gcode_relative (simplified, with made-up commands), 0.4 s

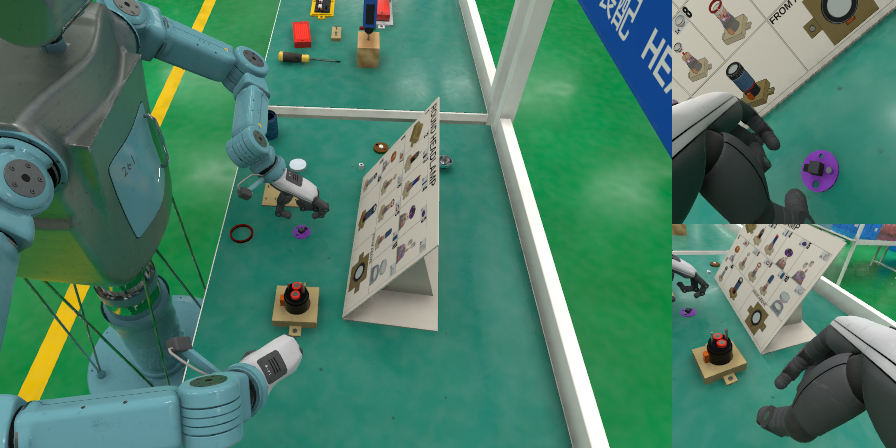R 422 -363 183, -27 40 -88, 83 56 0, 12, tips 16 28 124, 15 66 125, 6 43 74. L 437 68 30, 0 0 -100, -100 -1 0, 29, tips 16 -17 107, 16 -77 107, 6 -43 74. Base. Camera 533 -727 904, -1 67 -75, 100 4 1

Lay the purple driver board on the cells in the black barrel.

T1 G91 G1 X0.0 Y0.0 Z0.0 A0.0 B0.0 C0.0 S11.6
T2 G91 G1 X-0.5 Y-13.3 Z-26.0 A0.0 B0.0 C0.0 S28.5
